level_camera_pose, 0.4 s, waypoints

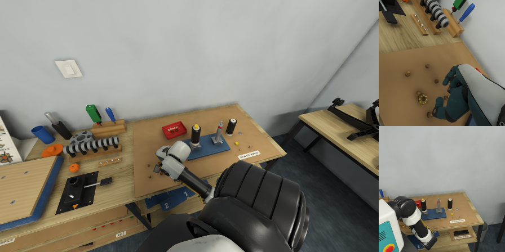R -111 639 374, 0 100 1, -73 -1 68, 17, tips 17 25 107, 17 70 108, 6 44 74, -10 40 66, -22 39 60. Base. Head -51 42. Camera 701, 2 69 72, 100 -3 0
R472660343500600501427499568017t500500500i500500500m500500500r500500500l500500500 B500500500 E500500

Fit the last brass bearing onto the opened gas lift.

R471664339500600500423500564017t499499500r500500499
